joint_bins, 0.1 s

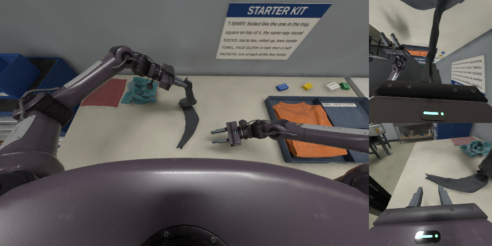R joints 72 72 -125 107 -9 38 -146, 339 -152 116, -1 90 -44, 100 1 0, 40. L joints 63 37 -66 81 -55 24 42, 557 -2 261, 1 -86 -51, 100 2 -1, 4. Torso joints 843. Base. Head 0 63. Camera 119 -1 713, 45 0 -89, 0 -100 0

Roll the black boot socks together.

128 128 128 128 128 128 128 93 124 131 128 134 130 124 128 15 128 128 128 128 128 128
